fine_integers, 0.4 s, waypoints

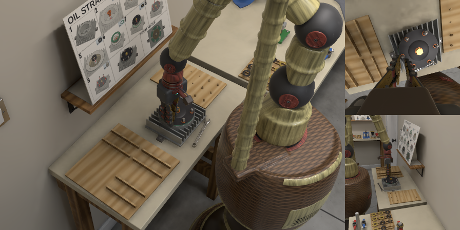R 288 248 91, 1 0 -100, 22 -98 1, 13. Camera -602 755 1329, 56 -32 -77, -47 -88 3
28835,24766,9144,31168,3501,193,1302

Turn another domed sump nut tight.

31806,25313,8961,31212,3483,57,1300
